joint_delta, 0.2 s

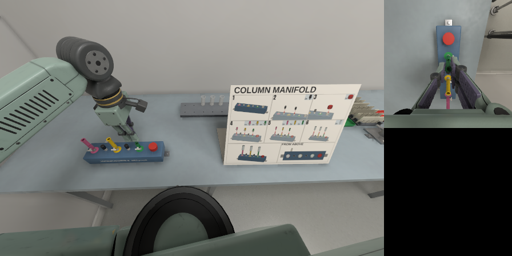R joints -92 105 62 126 61 102 58, 530 142 137, 0 0 -100, -99 14 0, 11. Torso joints 601. Base. Head -10 50. Camera 232 -14 487, 64 -11 -76, -18 -98 0

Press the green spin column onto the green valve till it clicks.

R500498503502503498499489 B500500500
